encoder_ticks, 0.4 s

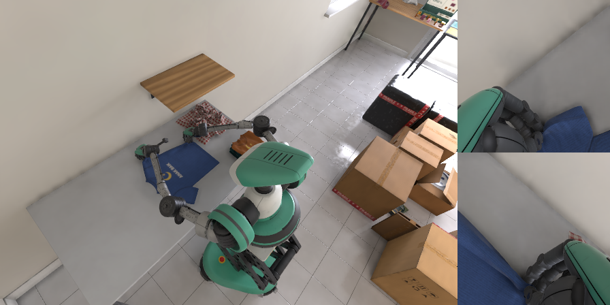R joints 99 32 -98 80 56 -57 61, 678 -110 15, 1 1 -100, 100 1 1, 0, tips 17 46 120, 24 59 126, 4 57 124, -13 54 122, -28 56 109. L joints 78 16 -51 52 34 -63 29, 758 147 16, 2 0 -100, -100 -1 -2, 0, tips 17 -49 120, 22 -60 125, 4 -55 124, -13 -54 122, -28 -56 109. Torso joints 163. Base. Camera -54 508 1225, 33 -50 -80, -73 -67 11
3177,2411,934,2962,2680,1403,2740,0,17,46,120,24,59,126,4,57,124,-13,54,122,-28,56,109,2935,2230,1467,2640,2437,1337,2377,0,17,-49,120,22,-60,125,4,-55,124,-13,-54,122,-28,-56,109,163,0,0,2048

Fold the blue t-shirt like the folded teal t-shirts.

3173,2407,933,2954,2686,1403,2735,0,19,69,108,20,39,118,4,48,120,-13,52,122,-28,54,109,2935,2226,1465,2629,2439,1337,2372,0,19,-69,109,20,-40,117,4,-47,121,-13,-53,122,-28,-54,109,162,0,0,2048
